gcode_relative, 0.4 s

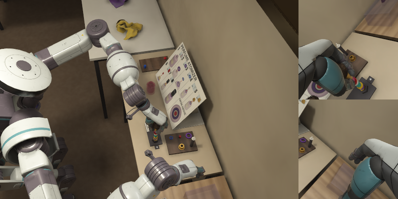R 619 -597 297, 0 0 -100, 100 0 0, 119, tips 21 -14 152, 30 130 154, 6 130 155. L 669 -266 135, 1 1 -100, -79 62 0, 6, tips 23 -43 152, 34 -69 154, 8 -69 154. Camera 306 -910 1409, 26 53 -81, 91 -41 3

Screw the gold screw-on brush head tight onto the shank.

T1 G91 G1 X-0.1 Y0.0 Z0.0
T2 G91 G1 X0.7 Y0.4 Z1.1 A-0.1 B0.1 C-31.4 S0.0
T2 M100 (thumb) -1.0 -0.6 0.2
T2 M100 (middle) 0.6 -1.1 0.8
